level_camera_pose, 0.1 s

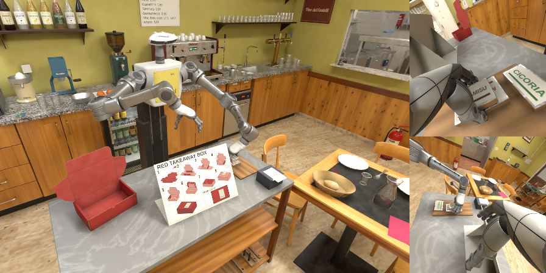R -74 560 1104, -5 98 18, 100 5 2, 104, tips 9 -10 133, 25 112 135, 7 113 135, -11 113 131. L 197 889 1298, -12 98 17, 82 0 58, 68, tips 12 -9 134, 25 -92 136, 6 -93 135, -11 -93 132. Base. Camera 1723, 1 49 87, 100 -3 0
R482640526495598518600505502104t500500500i500500500m500500500r500500500 L549722574488598517582500558068t500500500i500500500m500500500r500500500 B500500500

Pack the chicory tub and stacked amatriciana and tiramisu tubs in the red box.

R482640526494598517600505502104t500503500i500498500 L549722574488598517582500558053t501483499i499510500m500506499r500502500
